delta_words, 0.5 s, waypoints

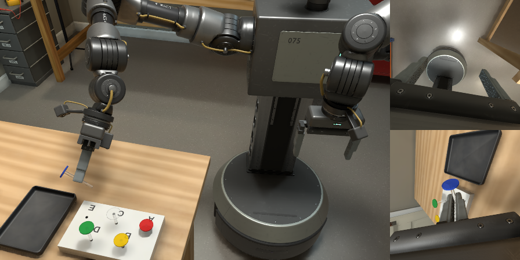R -263 558 486, -28 67 -69, -27 64 72, 5. L 304 546 551, 0 100 0, -100 0 9, 110. Camera 654, 0 65 76, 100 0 0

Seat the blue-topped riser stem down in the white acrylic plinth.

R right 13 near 35 tipnear 3 ccw 20 tipleft 36 close 5 L right 0
